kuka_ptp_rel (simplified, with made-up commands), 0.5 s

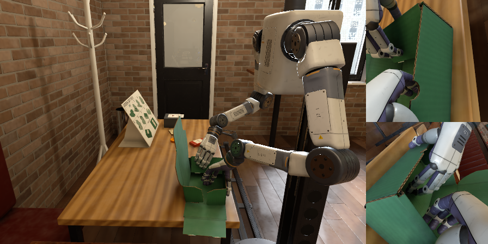R joints -13 26 -33 105 43 -37 -73, 346 -68 856, 44 5 -90, 7 99 10, 39, tips 15 21 123, 21 77 125, 4 74 125, -12 73 122, -27 76 109. L joints -7 30 -56 107 -7 -50 5, 289 74 821, 15 24 -96, -57 81 12, 96, tips 16 8 123, 21 -108 123, 4 -106 125, -12 -106 122, -29 -104 102. Torso joints 907. Base. Camera 416 941 1413, 2 -94 -33, -100 -2 0

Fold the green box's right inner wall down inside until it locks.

R: PTP_REL {A1 4.88, A2 5.58, A3 -0.83, A4 -4.95, A5 35.74, A6 -1.60, A7 -14.03}
R: GRIP(55.4)
R: SET_thumb({thumb_x -1.0, thumb_y -5.2, thumb_z 1.2})
R: SET_index({index_x -0.1, index_y 5.3, index_z 0.0})
R: SET_middle({middle_x -0.4, middle_y 6.8, middle_z 0.0})
R: SET_ring({ring_x 0.0, ring_y 5.0, ring_z 0.1})
R: SET_little({little_x -0.2, little_y 6.0, little_z 0.2})
L: PTP_REL {A1 -0.04, A2 0.07, A3 0.02, A4 0.08, A5 0.00, A6 0.02, A7 0.01}
